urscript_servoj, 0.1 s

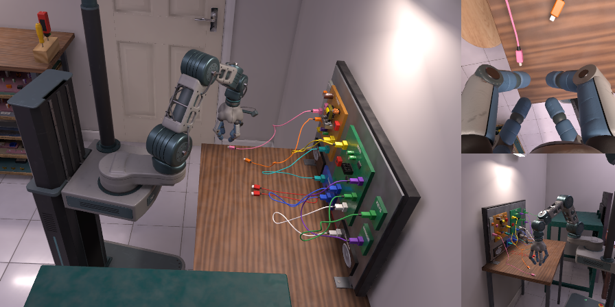R joints -12 -55 27 101 -6 52 -154, 357 407 102, -6 1 -100, -70 -72 3, 37, tips 0 -28 157, 28 0 157, 0 28 157, -28 0 157. Torso joints 581. Base. Camera 528 -918 1068, -9 78 -62, 98 18 9
servoj([-0.2075, -0.9608, 0.4658, 1.7671, -0.0969, 0.9153, -2.6956])
rq_move(197)
set_thumb([0.000, -0.028, 0.157])
set_index([0.028, 0.000, 0.157])
set_middle([0.000, 0.028, 0.157])
set_ring([-0.028, 0.000, 0.157])
set_torso([0.581])
set_base([0.000, 0.000, 0.0000])

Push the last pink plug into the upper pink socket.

servoj([-0.2526, -0.9423, 0.5701, 1.7165, -0.0798, 0.8611, -2.7050])
rq_move(196)
set_thumb([0.000, -0.027, 0.157])
set_middle([0.000, 0.027, 0.157])
set_ring([-0.027, 0.000, 0.157])
set_base([0.000, 0.000, 0.0003])
